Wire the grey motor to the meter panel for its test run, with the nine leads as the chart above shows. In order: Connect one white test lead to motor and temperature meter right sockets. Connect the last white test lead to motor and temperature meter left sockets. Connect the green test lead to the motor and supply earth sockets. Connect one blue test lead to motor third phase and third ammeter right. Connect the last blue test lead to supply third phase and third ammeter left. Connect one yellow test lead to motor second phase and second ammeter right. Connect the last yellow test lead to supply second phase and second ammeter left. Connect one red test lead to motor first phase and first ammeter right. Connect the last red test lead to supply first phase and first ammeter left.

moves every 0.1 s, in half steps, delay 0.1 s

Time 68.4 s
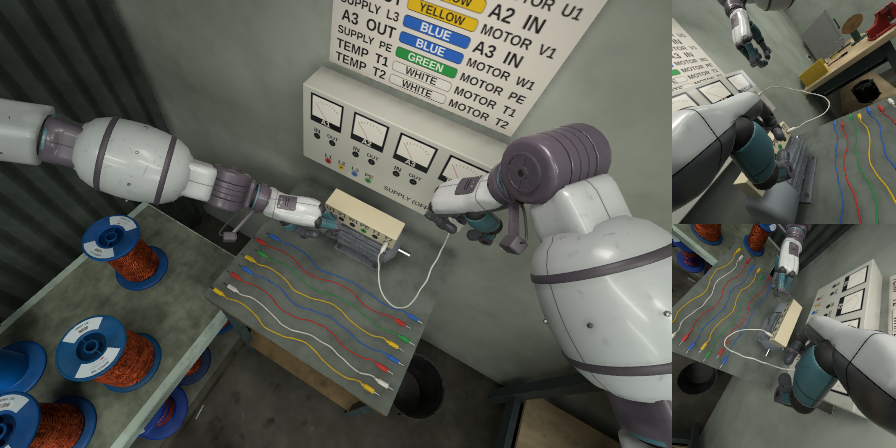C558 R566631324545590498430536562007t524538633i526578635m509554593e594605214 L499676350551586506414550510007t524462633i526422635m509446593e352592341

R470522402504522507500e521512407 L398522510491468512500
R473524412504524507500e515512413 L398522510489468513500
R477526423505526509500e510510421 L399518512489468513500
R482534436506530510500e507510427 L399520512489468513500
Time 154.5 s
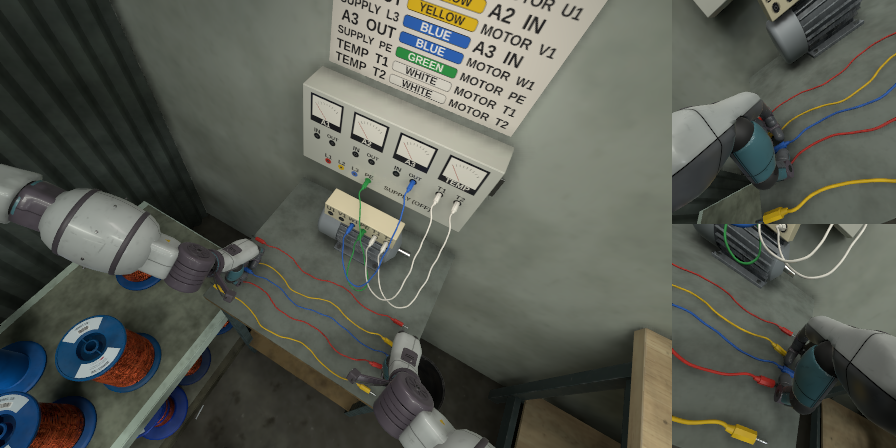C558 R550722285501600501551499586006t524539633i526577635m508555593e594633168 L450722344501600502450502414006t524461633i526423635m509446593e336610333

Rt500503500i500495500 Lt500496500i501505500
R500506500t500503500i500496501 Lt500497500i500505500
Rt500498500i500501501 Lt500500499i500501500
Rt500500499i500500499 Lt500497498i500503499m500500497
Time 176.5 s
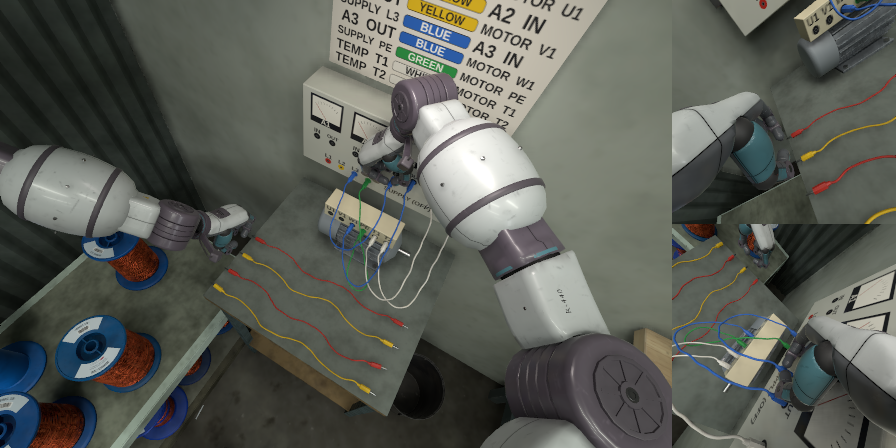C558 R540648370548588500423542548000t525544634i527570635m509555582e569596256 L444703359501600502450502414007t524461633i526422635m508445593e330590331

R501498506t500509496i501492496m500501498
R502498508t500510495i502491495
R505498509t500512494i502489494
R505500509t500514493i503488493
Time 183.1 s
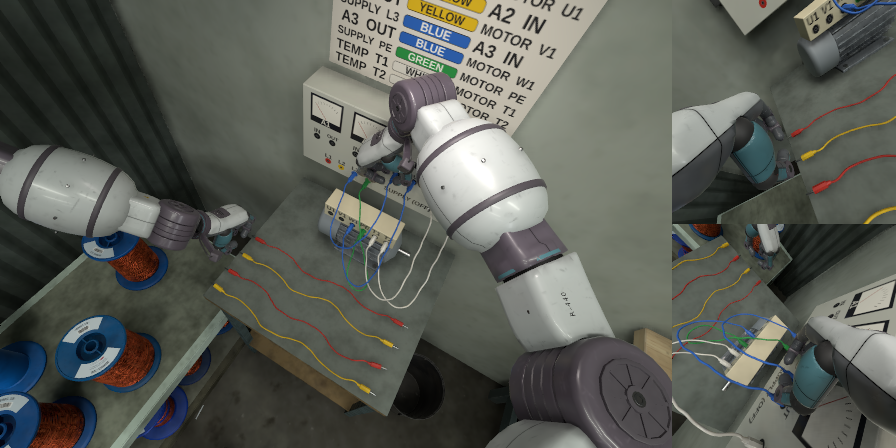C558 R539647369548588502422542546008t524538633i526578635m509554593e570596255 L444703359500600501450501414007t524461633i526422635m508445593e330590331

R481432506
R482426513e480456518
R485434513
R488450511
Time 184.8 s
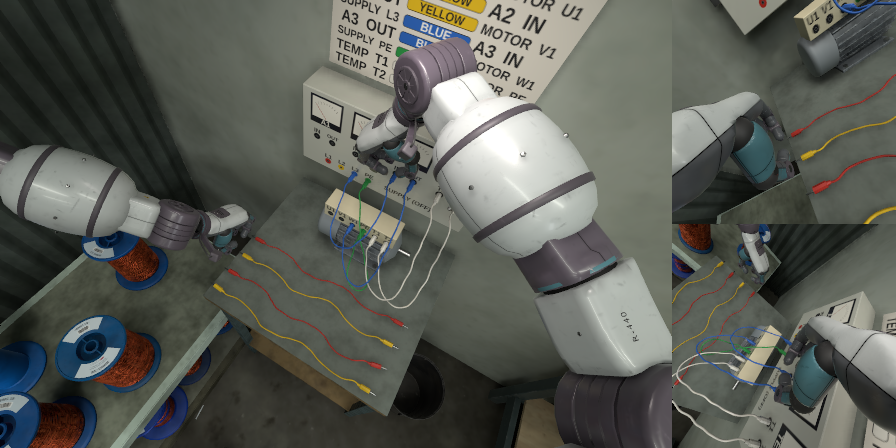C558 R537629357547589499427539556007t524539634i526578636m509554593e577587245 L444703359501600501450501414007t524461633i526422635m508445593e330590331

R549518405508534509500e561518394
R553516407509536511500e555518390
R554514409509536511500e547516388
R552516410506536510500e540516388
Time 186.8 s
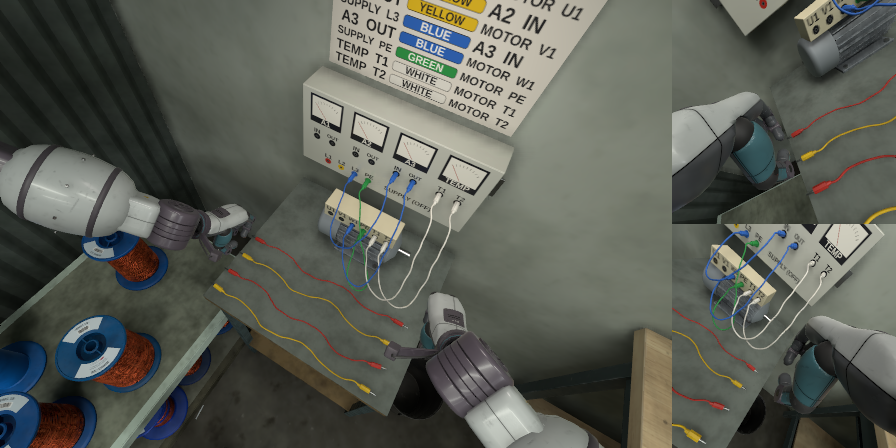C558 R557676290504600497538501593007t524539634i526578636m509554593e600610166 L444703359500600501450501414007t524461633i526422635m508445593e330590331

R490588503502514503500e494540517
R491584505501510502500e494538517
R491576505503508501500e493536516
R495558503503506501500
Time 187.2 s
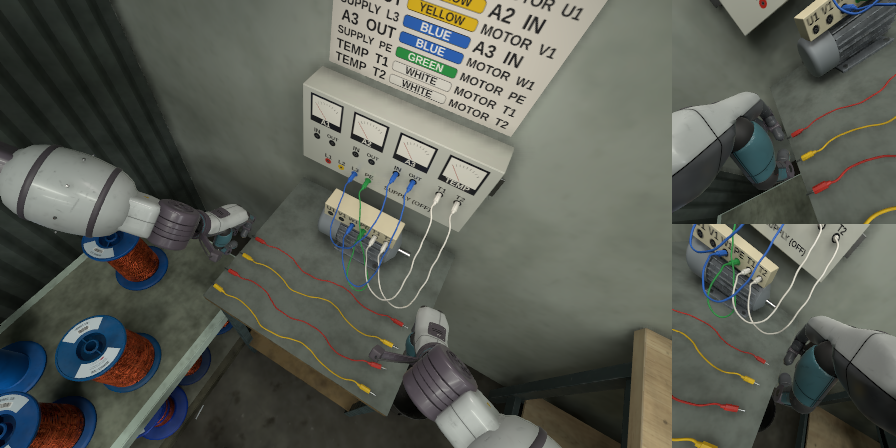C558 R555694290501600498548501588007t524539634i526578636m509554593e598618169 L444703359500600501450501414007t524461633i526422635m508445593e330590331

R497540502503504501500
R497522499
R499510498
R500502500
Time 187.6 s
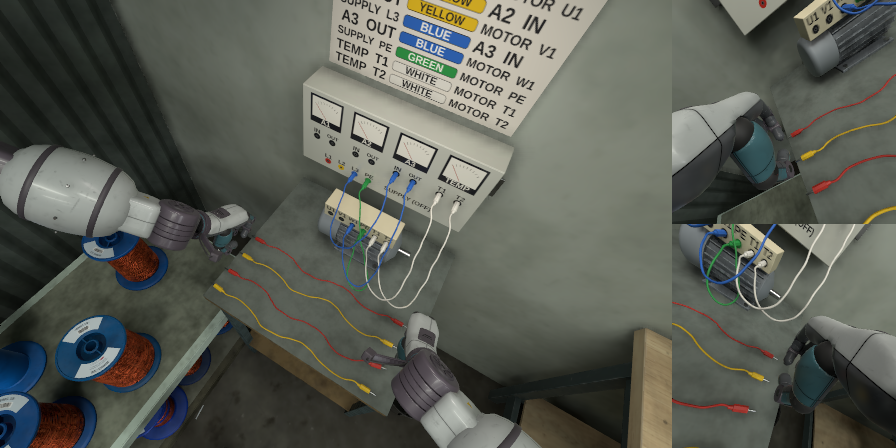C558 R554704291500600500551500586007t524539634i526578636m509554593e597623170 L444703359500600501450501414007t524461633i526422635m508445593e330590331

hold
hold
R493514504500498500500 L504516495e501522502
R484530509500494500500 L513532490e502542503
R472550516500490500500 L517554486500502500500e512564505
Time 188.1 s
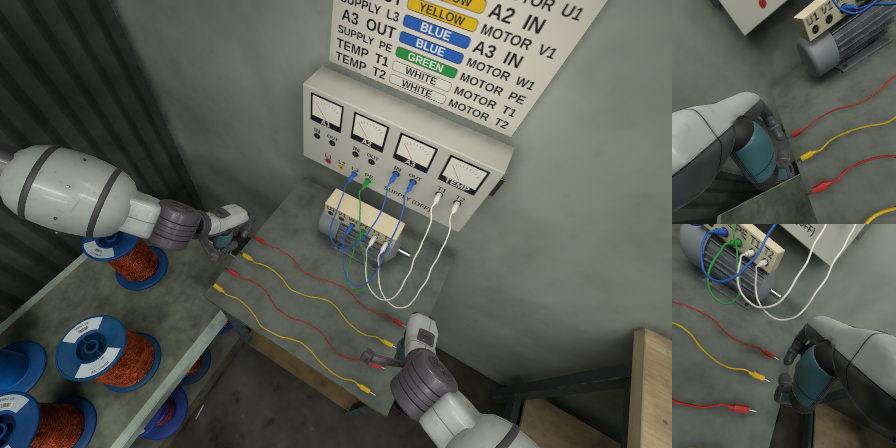C558 R554705291501600500550499586007t524539634i526578636m509554593e597624171 L444704359501600501450501414007t524461633i526422635m508445593e331592331

R469556522500490500500 L522560485e518556508
R474564515498492501500 L516564484500502500500
R483550510500494500500 L511550491
R492536502 L504534495
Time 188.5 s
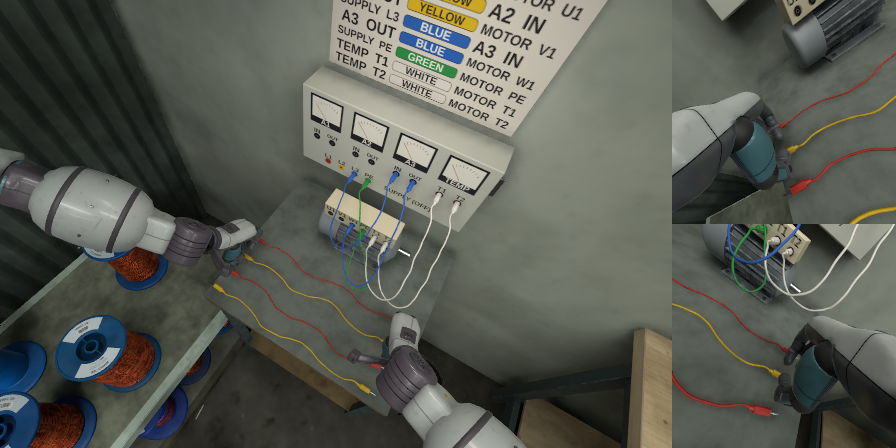C558 R548717295500600499544501590007t524539634i526578636m509554593e595631177 L448717355500600501449501414007t524461633i526422635m508445593e335603333

R497524499e498506504 L500520496
R500512500 L497510499
R500506500
hold
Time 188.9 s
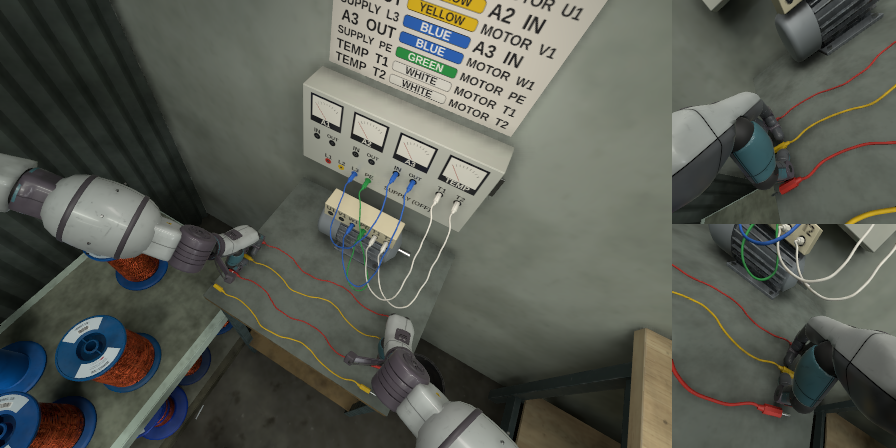C558 R547723295501600500543500590007t524539634i526577636m509554593e594633178 L449722355500600501448501414007t524461633i526422635m508445593e336606334

L500504500
Ri500501500
Li499500501
Rt500501499i500499500 Lt500499500i500501501
Rt500505500i500496501 Lt500496500i500504501
R502502499 Lt500495500
R502502499500500500500t500504500i500496501 Li500504501
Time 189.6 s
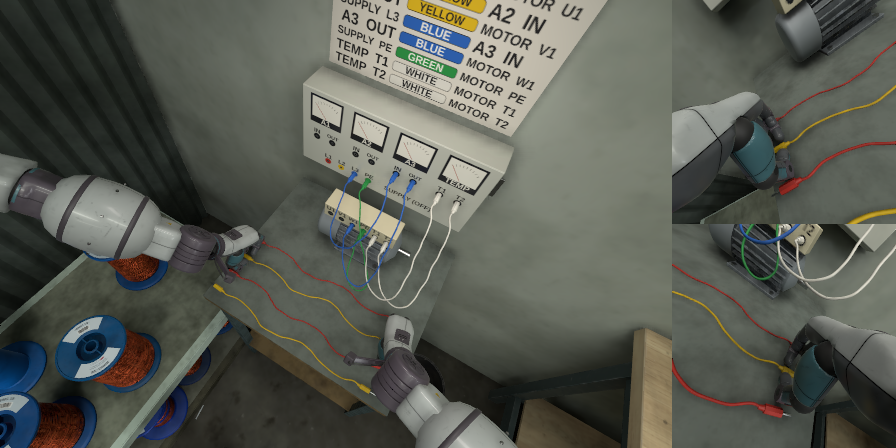C558 R547723295501600500543500590004t524540633i526576635m509554593e594633178 L449722355501600501448502414005t524460633i526424635m508445593e336606334

Rt500503500i500495501 Lt500497500i500504501
Rt500503500 Lt500497500i500504501
Rt500499499i500500499 Lt500501499i500499500
Rt501501498i501498498m500500498 Lt500499498i500501499m500500499
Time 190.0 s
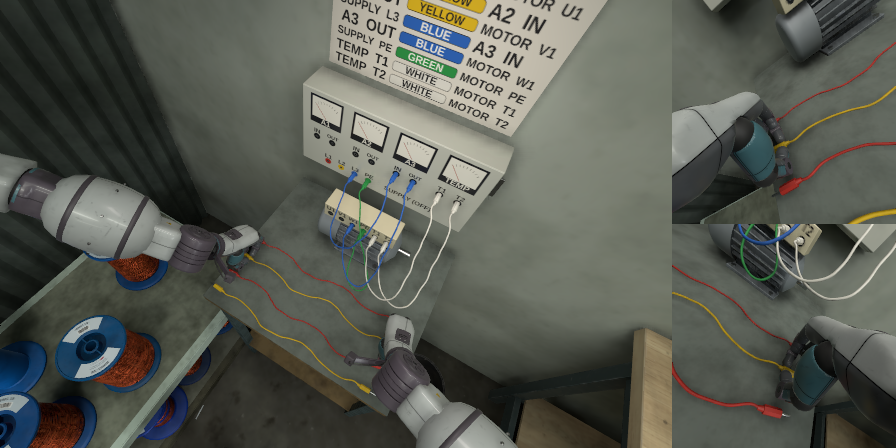C558 R547723295501600500543499590000t524544634i527572636m509554593e594633178 L449722355501600502449502414000t524456634i527428635m508445593e336606334

Rt501504497i501496497m500499496 Lt501497497i501503498m500501496
Lt501496498i501504499
Rt500505498i500496499m500500496 Lt501496499i501504499m500500496
Rm500500496 Lm500500496
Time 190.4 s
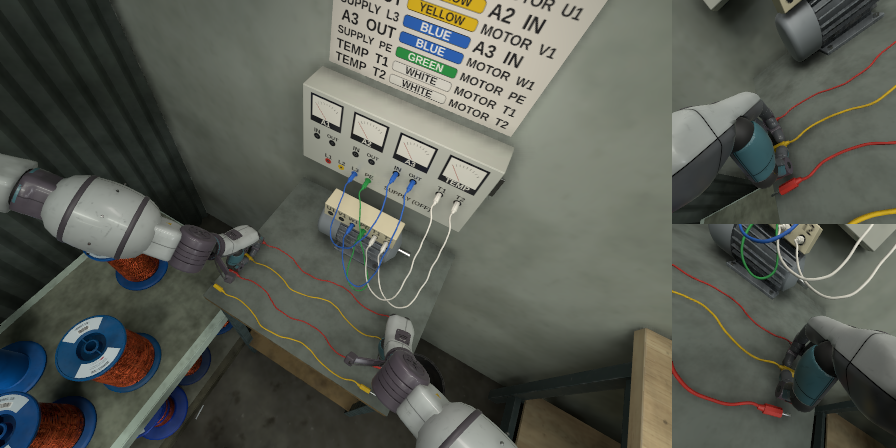C558 R547723295501600500543500590000t524544632i527571634m509553589e594633178 L449722355500600501449501414000t524456632i528429634m508446589e336607334

Rt501504499m500500496 L500502500t500496499i500504499m500500496
Ri501496499m500500496 Lm500500496
Rt501505498m500500496 Lm500500496
Lt501495498m500500496
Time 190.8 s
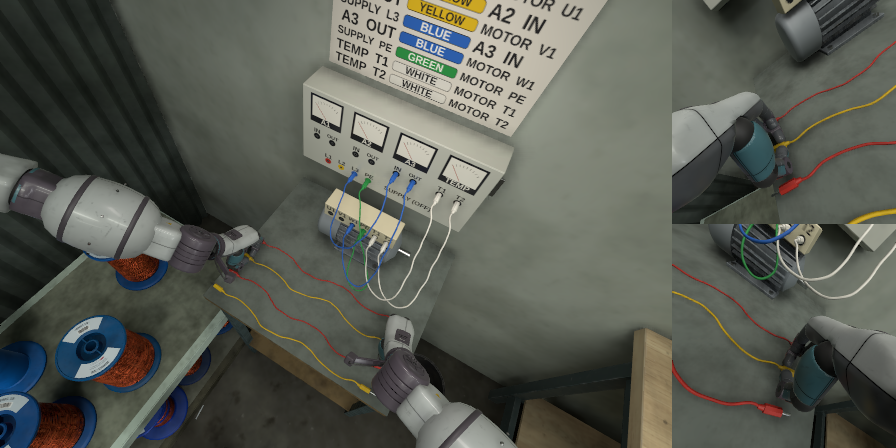C558 R547723295501600500543500590000t524545633i527571635m509554584e594633178 L449722355500600501448501414000t524456633i527429634m508446584e337606334

Ri501495498m500501497
Lm500499497
R500500500
R500496500m500501498 L500496500
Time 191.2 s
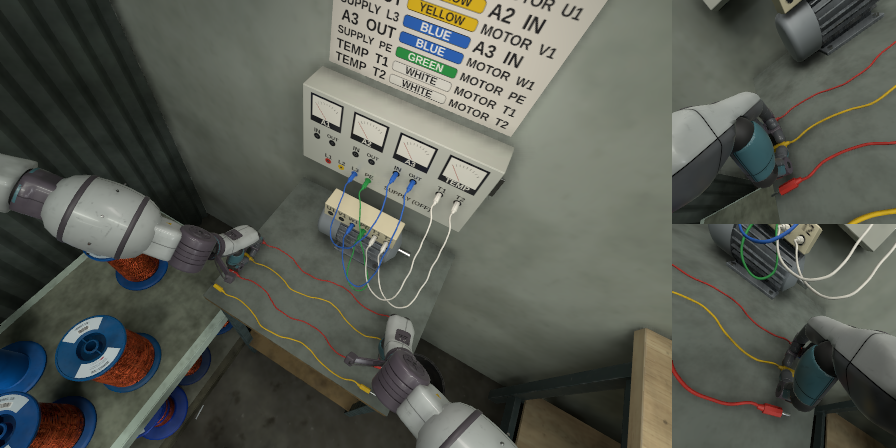C558 R547723295501600500543500590000t524545633i528571635m509555580e594633178 L449722355500600501448501414000t524456633i527429634m508446580e337606334

R500488500 L500488500
R498476501 L502476499
R497470502 L503470498
R495472503 L505472497
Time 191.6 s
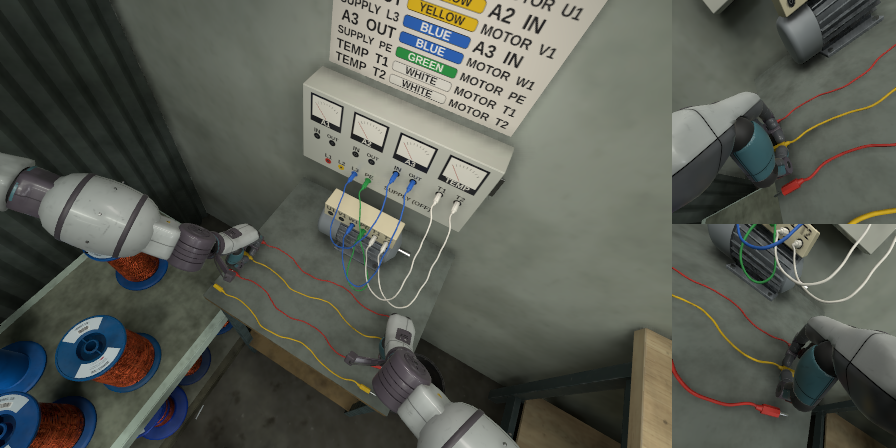C558 R547720295501600500543500590000t524545633i528570635m509556579e595632177 L449719355500600501448501414000t524455633i527429635m508445579e336605333

R495480503 L504480495e501486502
R497490502
hold
L500500500
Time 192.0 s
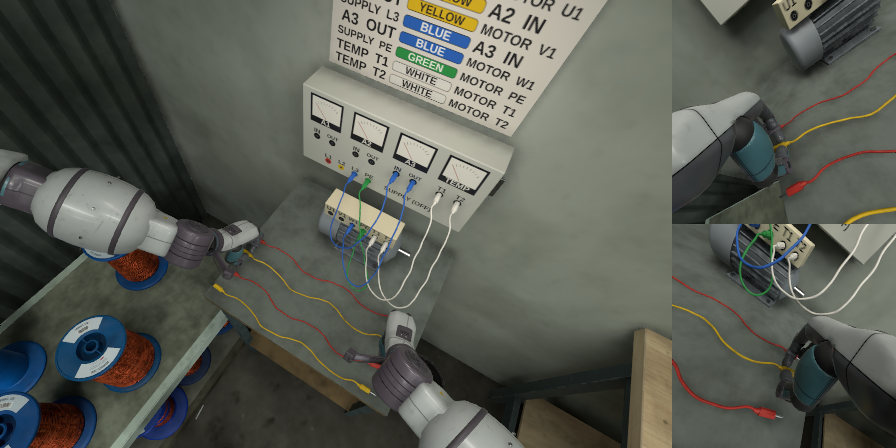C558 R546716296501600500543500590000t524545633i528570635m509556578e595631178 L450715354500600502448502414000t524455633i527429635m508445579e335603333

hold
hold
R500500500
R499496498500498500500 L502498496500502500500
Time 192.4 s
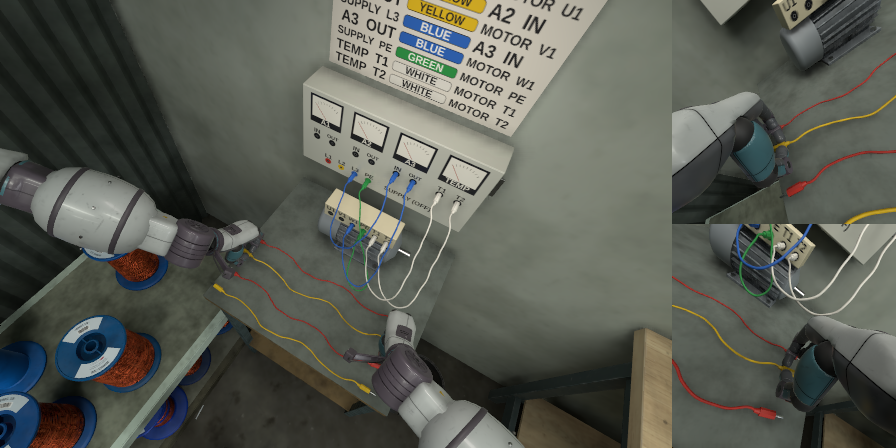C558 R546716296501600500543500590000t524545633i528570635m509556578e595631178 L450715354500600501448501414000t524455633i527429635m508445579e335603333

R498490497499494498500 L505492493501506497500
R497480495496490498500 L507482484501510495500
R494468490495484499500 L508472474503516494500
R492452486494478497500e511460491 L512460465504522491500
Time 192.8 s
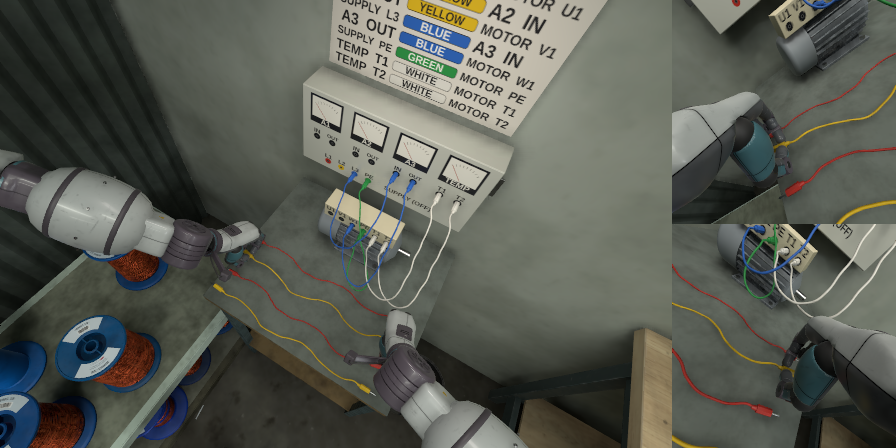C558 R545713295502600498538501592000t524545633i528570635m509556578e596629177 L451712352503600502444503417000t524455633i527429635m508445579e334602333

R489442481493472495500e513454490 L519448457504528486500
R486436480490468494500e512454489 L522444453505532485500e464482481
R486434480489466493500t502505499e510456490 L521444451505534485500e466482480
R487428485490466494500e509454495 L522444458504534484500e468484479
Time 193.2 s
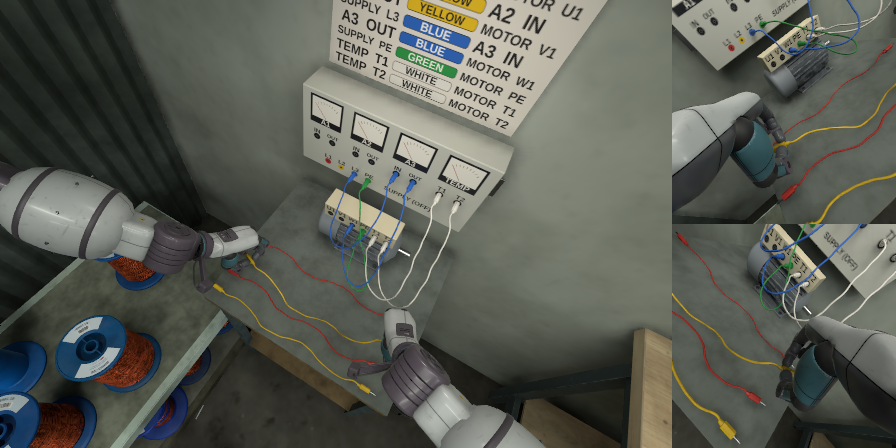C558 R543700290507600493517505598000t524545633i528570635m509556578e598621175 L456701343512599505428513432000t524455633i527429635m508445579e327600329

R481428488488466495500e508456502 L522456462504534484500e472488484
R476420498489466493500e507458517 L521466476504532484500
R470412508489466493500e506458531 L523474487505534485500
R466410517488466495500e503460546 L523484501505534485500
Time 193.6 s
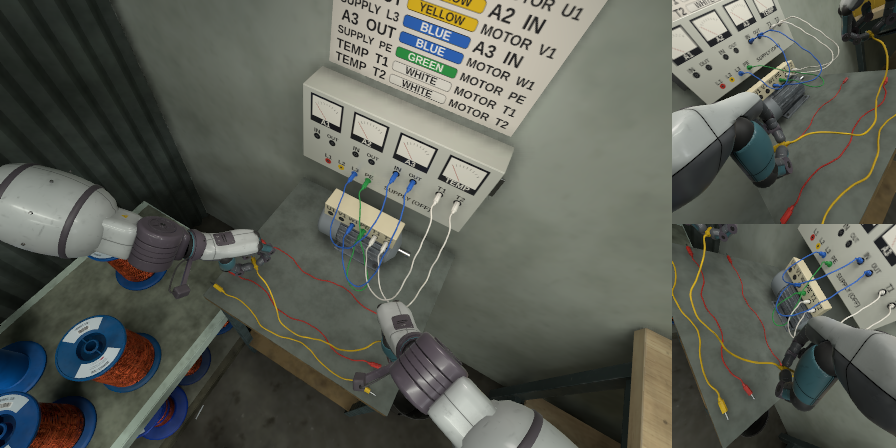C558 R539683288515598490492512599000t525545633i528571635m509556578e600611175 L461691336524597506415524453000t524455633i527429635m508445579e321596326

R463406524488466495500e500460560 L524490509504534484500
R461408532487466494500e500456569 L523494517504534484500
R461414541489466493500e494456582 L525496520504534484500
R462426554489466493500e490460591 L527498524504532484500
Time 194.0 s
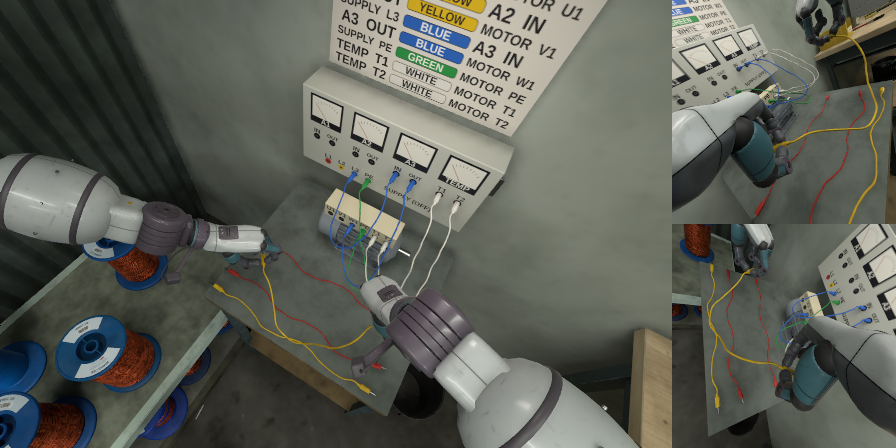C558 R531663294523596487468520593000t525545633i528571635m509556578e600602186 L467689337536593503409535477000t524455633i527429635m508445579e322595326

R464436566488466495500 L530498529505532485500
R468444581488466495500 L533498534505534485500i501505498m500499500
R470454589490468494500 L535500537505534485500
R472460592489468493500 L536502539505532485500
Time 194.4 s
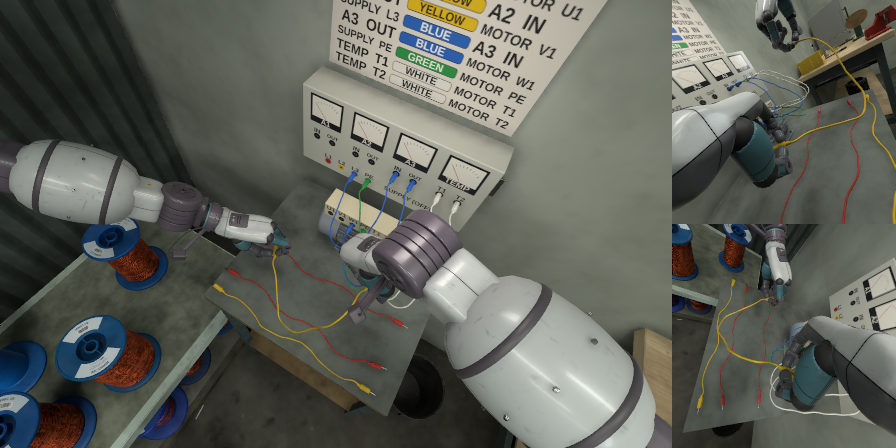C558 R524650309531594486447529579000t525545633i528571635m509556578e596595207 L474688343545589496411545502000t524455633i527429635m508444579e329595330

R472460592491466492500 L536500539505532485500
R472462592492468493500e452472601 L537500536505532485500
R475466593493470495500e448474594 L540500535505530485500
R482478593494474494500e447482588 L545502530505526488500
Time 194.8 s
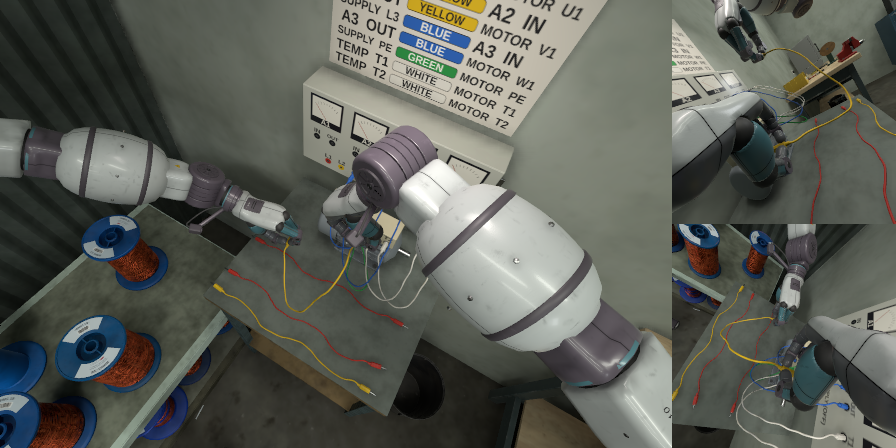C558 R518641329539591488431538562000t525545633i528571635m509556578e587589231 L482688351553584488420554526000t524456633i527430635m508444579e341599336

R494492594497480495500e448492578 L549500525504520491500
R504510592498486497500e452506569 L553504516502512496500
R514522593e452510562 L558500513502506496500
R518532589502498499500e456516555 L557506507
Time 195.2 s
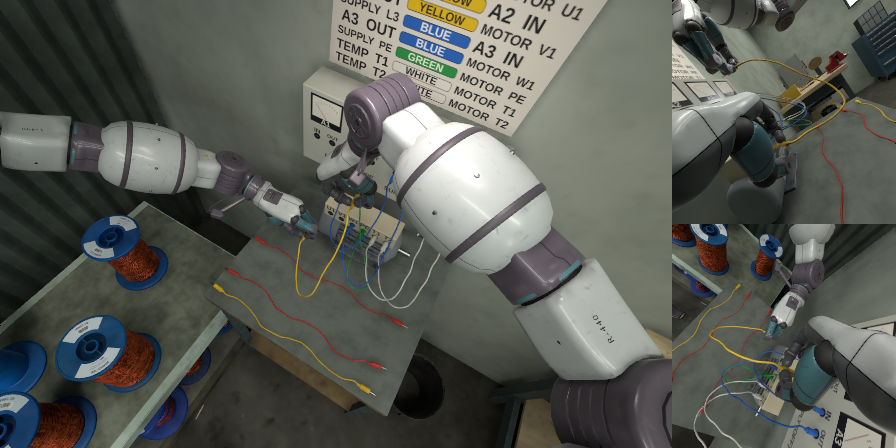C558 R517640350543590490424542550000t525545633i528571635m509556578e575588248 L493688356555581483427557537000t524456633i527430635m508444579e355603341

R521532585e457518550 L554504506
R521532573e462518542 L548502507
R520526560e468514532 L540500509
R518518543e475510526 L530500508
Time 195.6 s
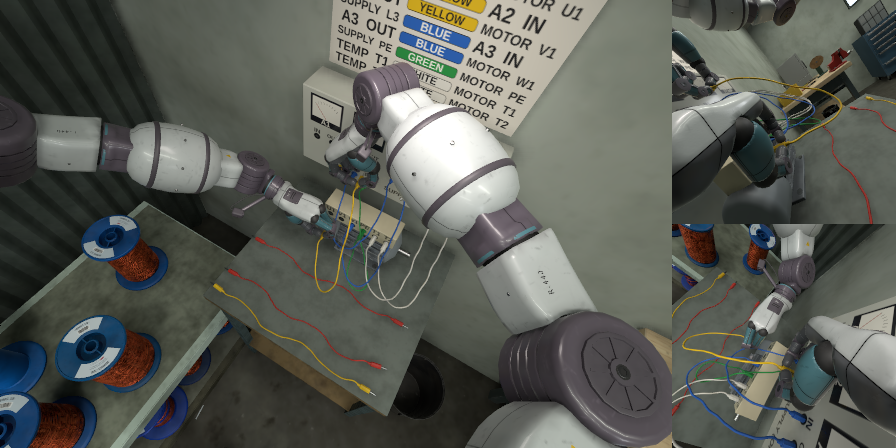C558 R522647367543590490424542550000t525545633i528571635m509556578e565591260 L505689357556581483428558538000t524456633i527430635m508444579e366605344

R516512528e486506515 L523500508
R512510516 L515502505
R509504511502500499500 L509500504
hold
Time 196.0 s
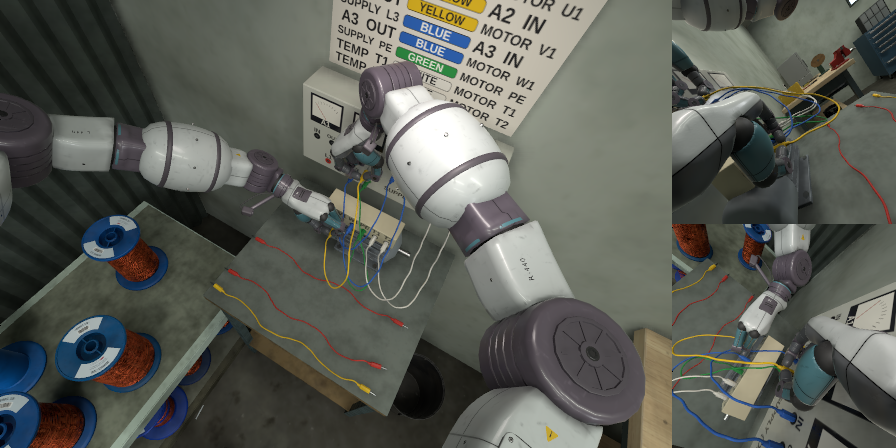C558 R525649373543590490424541550000t525545633i528571635m509556578e561593264 L509689359556581483428558538000t524456633i527430635m508444579e371606345

R501502502 L501500502
hold
hold
hold
R502500503500498500500 L504500502
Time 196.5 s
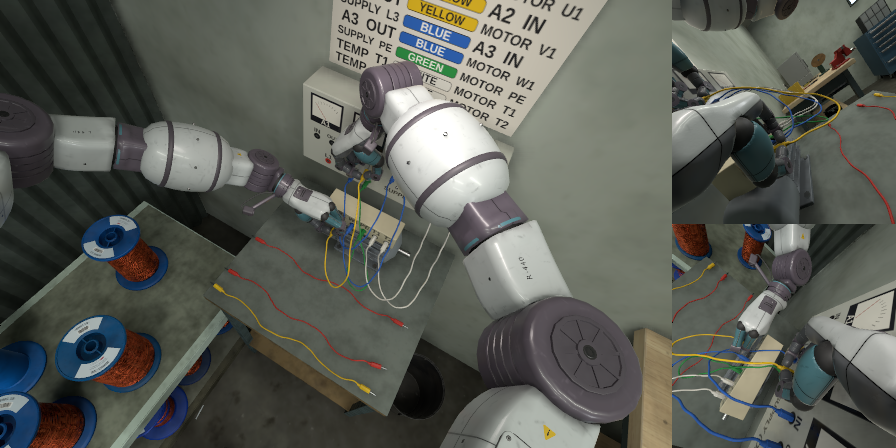C558 R525650373543590491424542550000t525545633i528571635m509556578e561593264 L509689359556581483428558538000t524456633i527430635m508444579e371606345

R502500508 L506500506
R503502510 L505500509
R504502511500498500500 L506502510
R504502511 L506502510
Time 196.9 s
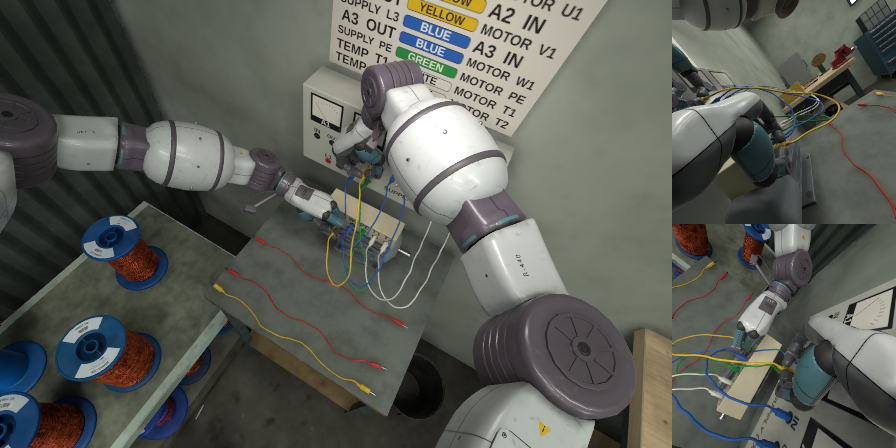C558 R525650375543590491424541549000t525545633i528571635m509556578e560593265 L510689361556581483428558538000t524456633i527430635m508444579e373606345

R505500509 L505500509
R506500506 L504498507
R504500507 L503498505
R503500505 L502500503
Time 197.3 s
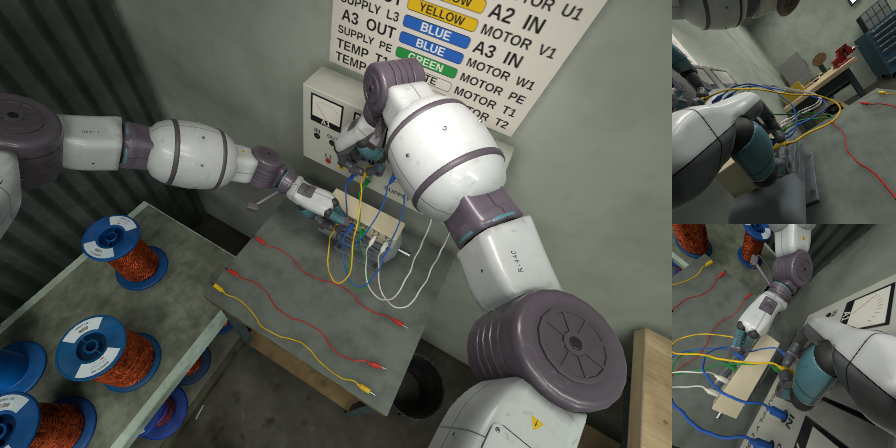C558 R526650377543590491423541549000t525545633i528571635m509556578e558594266 L511689362556581483428558538000t524456633i527430635m508444579e374607345

hold
hold
hold
hold
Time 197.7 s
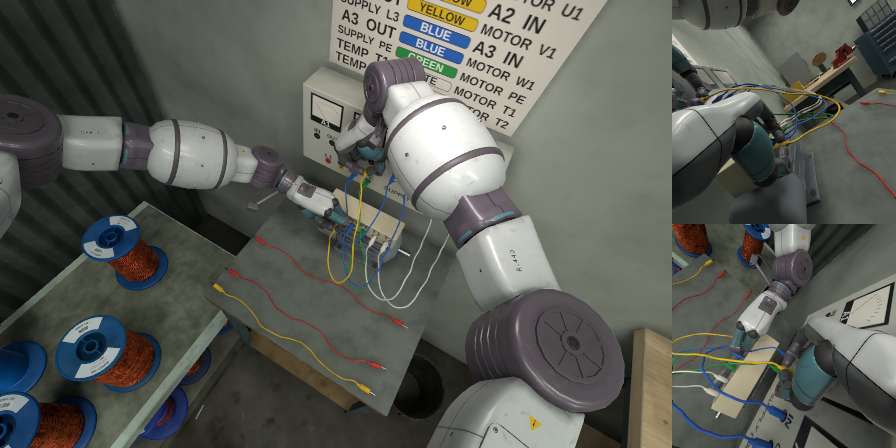C558 R526650377543590492423541549000t525545633i528571635m509556578e558594267 L511689362556581483428558538000t524456633i527430635m508444579e375607345

hold
R499498503503498498500t502509496i501492496m500500501 L499498503502496499500t501491496i501508496m500500501
R498496504507496496500t502514493i502487493 L499496503507494496500t502486493i503513493
R496494505510494494500t502515492i502486492 L498494504510492494500t502485493i503514493
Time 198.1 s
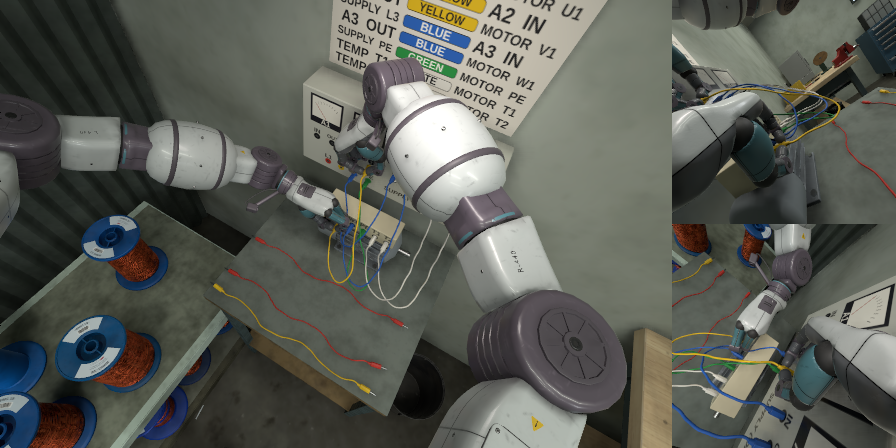C558 R526650377544589494423541549000t526545633i528570635m509556579e558594266 L511688363557581485427558537000t524455633i527430635m508444579e374607345

R496494505512494493500i503485491 L498492504510492494500t502485493
R499494505510496494500 L499492503507494496500i500514492m500500499
R501492506m500500499 L503494505
R502494508502498499500t501515492 L505496509t501484492
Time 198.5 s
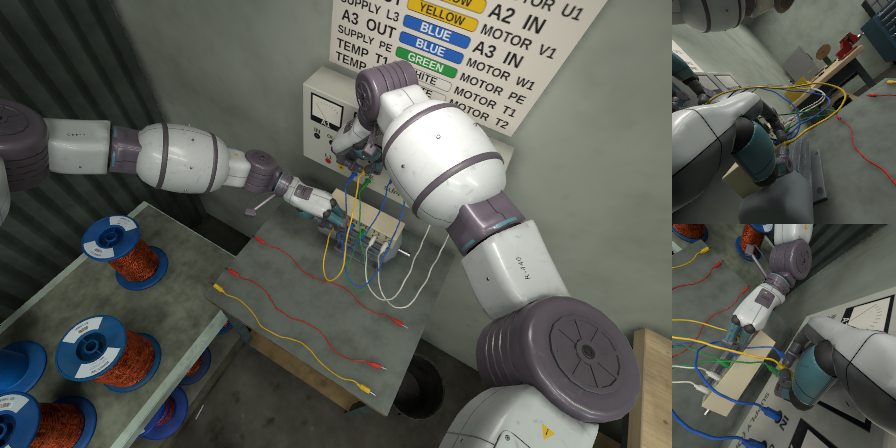C558 R526649378548588501423541549000t526546633i527571635m509556579e560593264 L511687363560580493427558537000t525455633i530430635m508444579e369608344

R503496510 L504498511
R504496511 L504498511
R504496511 L505500509
hold
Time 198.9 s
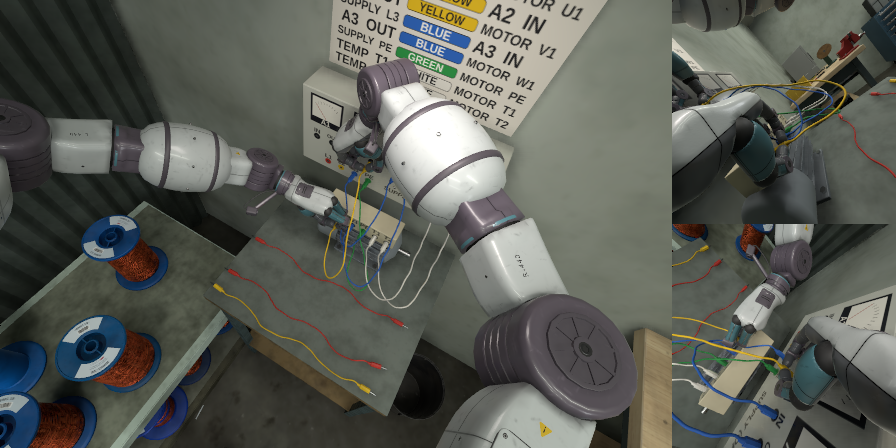C558 R526649380548588501423542548000t527545633i527571635m509556578e560593265 L512687365560580493428558537000t526455633i530430635m508444579e370608344

hold
R501498506
hold
hold
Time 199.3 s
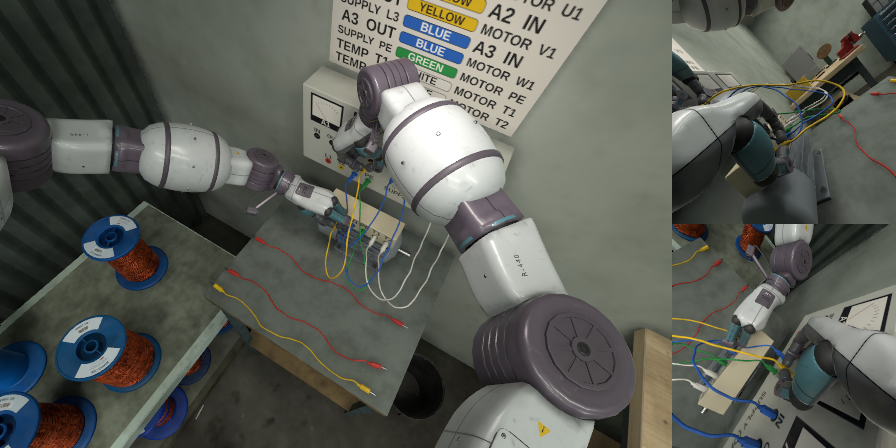C558 R526649380548588502423541548000t527545633i527571635m509556578e559593265 L512687365560580493428558537000t526455633i530430635m508444579e370608344

R500498504t500511495i502489494 L499500503
Rt500503499i501497499 Lt500489494i500510494m500501504
R499498503t500499500i500501500 Lt499498498i499502498m500500507
R500498500 L498500501t499503500i499496500m500502510
R498502497t500499500 L498500497t499503500i499494500m500501510
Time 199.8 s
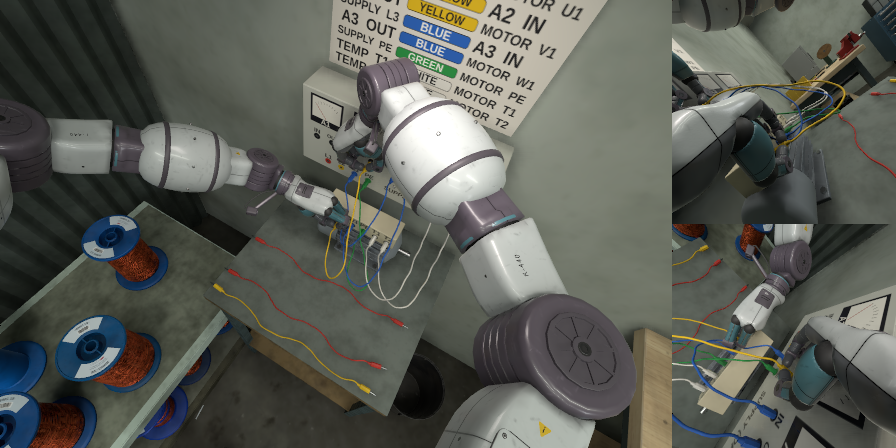C558 R526648380548588502423541548000t527544634i528571636m509556578e560593265 L512687365560580493428558537000t525455633i529430635m508445583e370608344

R496504493500498500500i500501500e506494494 L497504490502502499500t499503500i498494500m500500507
R496506489497498499500t500497500i499503500 L497506486506502499500i498498500
R495504487497498499500t501497499 L497504486506502499500
R496504489498496501500 L498502488503502498500
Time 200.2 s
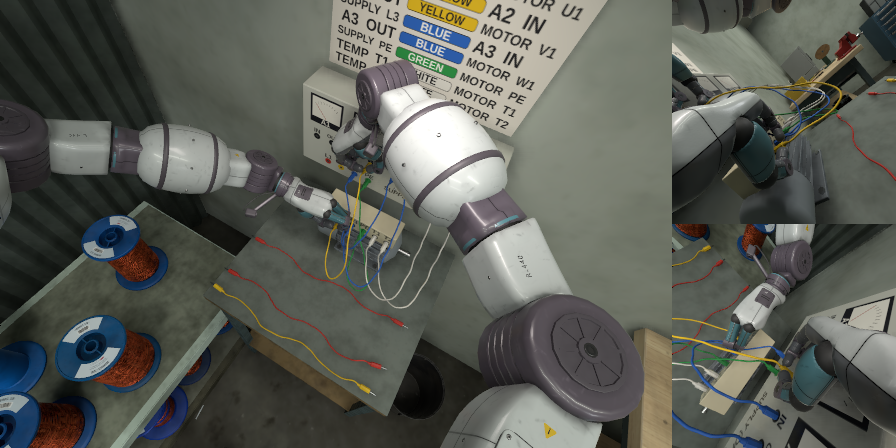C558 R526649378549587502423542547001t526543634i527573636m509556578e560592264 L511687363561579495428557539003t524459633i527424635m508445593e368608344

R498502492t500500499m500499502 L500502491503502498500
R500502496t498501500m500499507 L500502496
Rm500498509
Rm500499509
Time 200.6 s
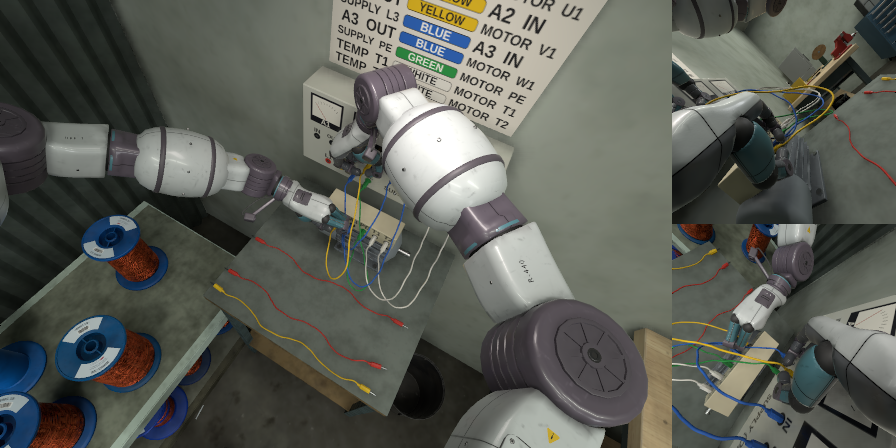C558 R525650376548588502422542546003t526541633i527575636m509554581e561593263 L511688361561579496429557541003t524459633i526424635m508445593e367609344

Rt499500500m500500507
Rt499501500i500498500m500501505 Lt500498500i500502500
Rt499505500i501495500 Lt500494500i500505500
R501500502i501495500 L501500502
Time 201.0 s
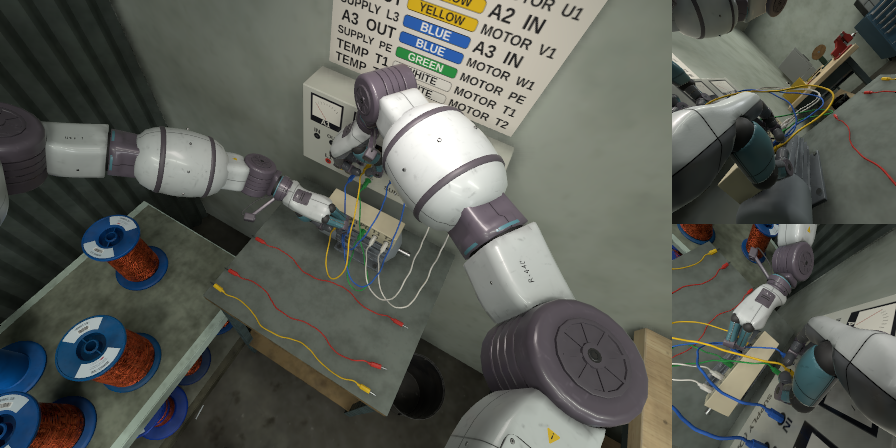C558 R525650376548588502422542546002t525541633i527574636m509554592e561593263 L511688361561579496429557541003t524459633i527425635m508445593e367609344

Rt500504500i501494500 Li501505500
R501500502t500498500i500495500 Lt500503500i501505500
Rt500502499i500496498 Lt500499499i500503499
Rt501510495i502491494m500500497 L501500502t501491496i501508495m500500497
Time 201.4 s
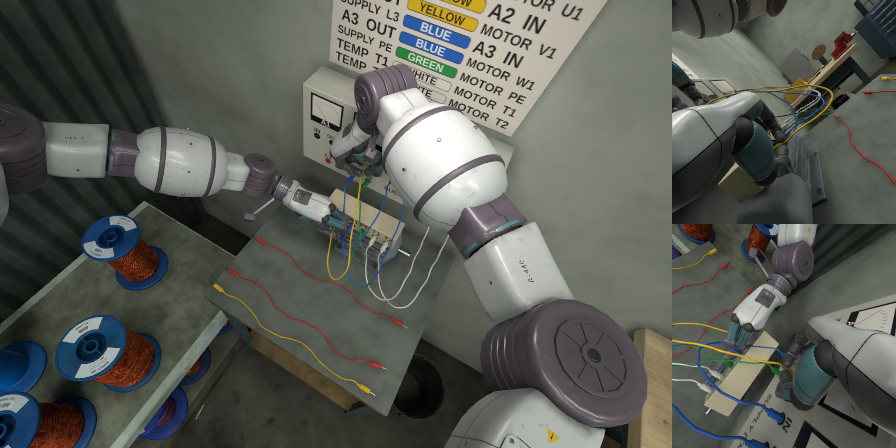C558 R525650377548588502422542546000t524544634i527569636m509554593e561593263 L511688361561579496429557541000t524455633i527430636m508445593e367609344

R502500503t502517492i503487491m500499496 L502500503t502484493i503512492m500501496
R502500503t502517492i503486492m500500496 L502500503t502484492i503513492m500500496
R504502507m500500496 L506500506m500500496
R505506513m500500496 L509500511m500500496
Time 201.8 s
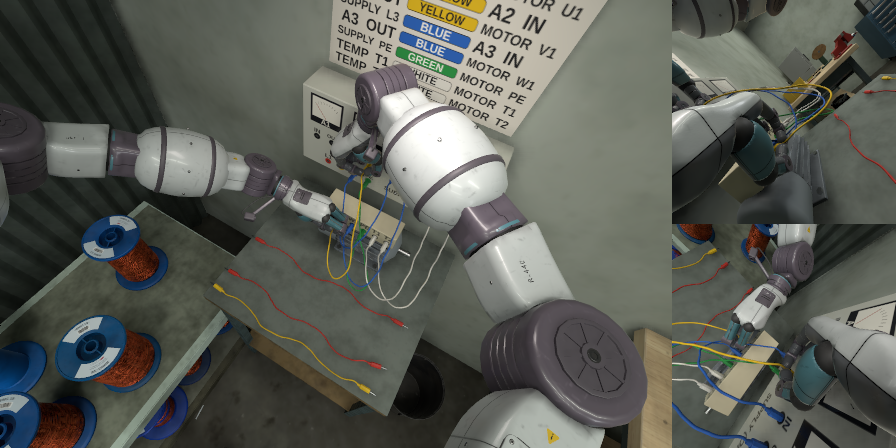C558 R525650377548588502422542546000t525546633i528567634m509554589e561593263 L511688362561579496429557541000t525452632i532433634m508446589e367609344

R507506517m500500496 L511500515m500500496
R511506519m500500496 L513500518i496511494m500500496
R512508521 L513502523
R513510523m500500496 L515502526i498512493m500500496
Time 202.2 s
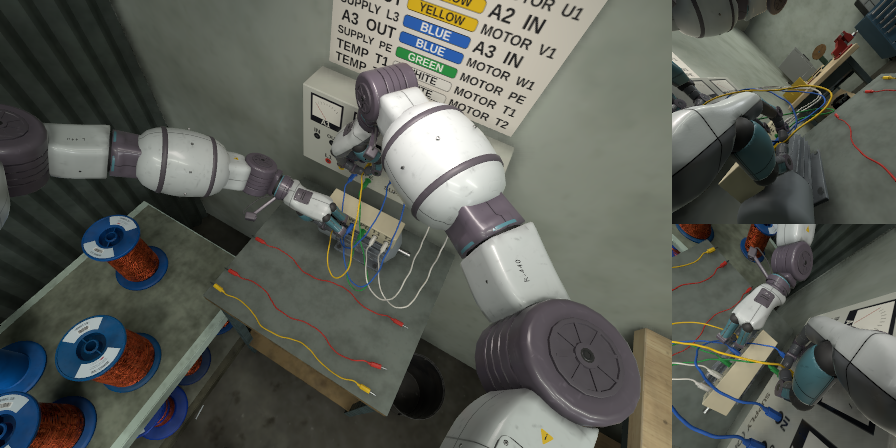C558 R526650378548587503422542546000t526546633i528566635m509554584e560593264 L512688362561579496429557541000t526452632i532433634m508445584e369610344

R512510521 L516502528
R513510523 L513502523
Rm500502498 L512502525t500486494m500499498
hold
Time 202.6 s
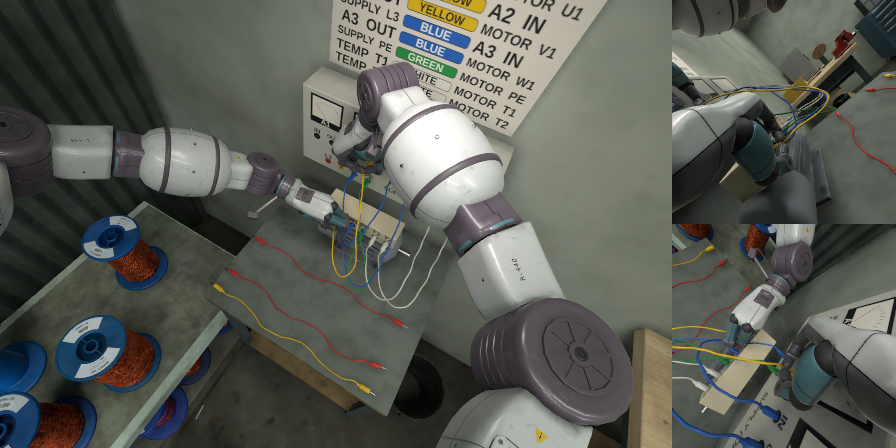C558 R526650379548587503422542546000t527546633i528566634m509554580e559594265 L512688363562579496429557542000t527453631i528433634m508445580e370611344

R515512522 L511502524
hold
hold
hold
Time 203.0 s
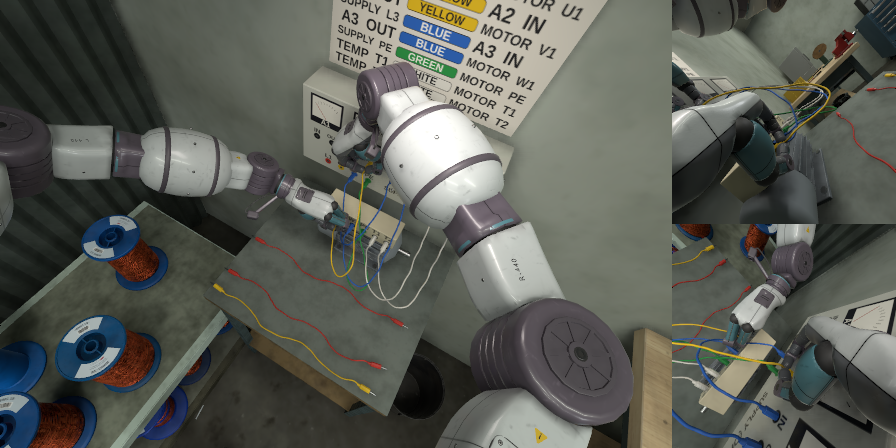C558 R526650379549587503422542546000t527545632i528566634m509556578e559594265 L513688363562579496430557542000t528453632i528433634m508444578e370611344

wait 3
R513508518 L509502520
R510508513 L506502515
R507506508 L502500508
R504504502 L499498503
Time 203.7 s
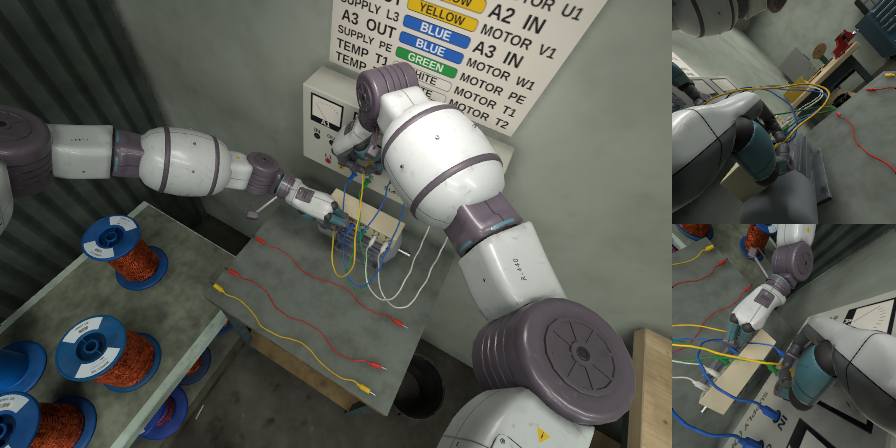C558 R526650379549587503422542546000t527546632i528566634m509556578e560594265 L512688363562579496429557542000t527453632i528433634m508444578e370610344

R502502499 L498498501
R499500498 L496498498
R499500498
R499500498 Lt499489495i502511494
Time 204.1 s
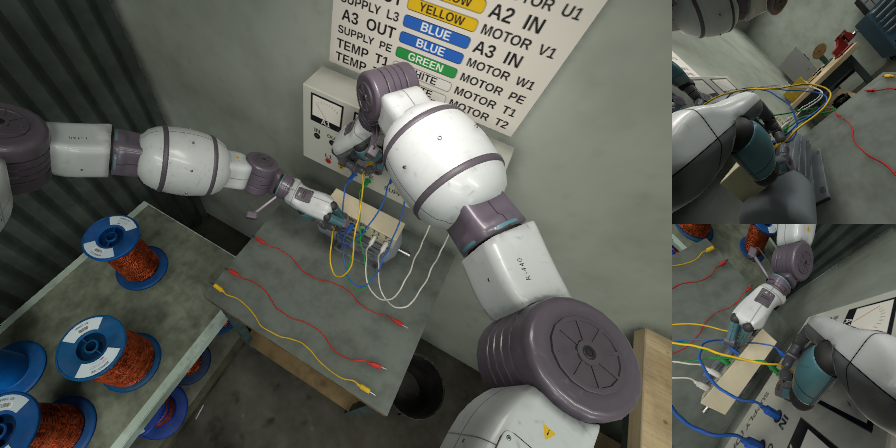C558 R526650378548588502422542546000t526546633i528566635m509556578e561593264 L512688363561579496429557541000t527452632i528432635m508444578e368610344

Lt499488495
Lt500487494i503513493
Lt500485492i503514491
Rt501514493i502488493m500499501 Lt500487493i500513492m500500501
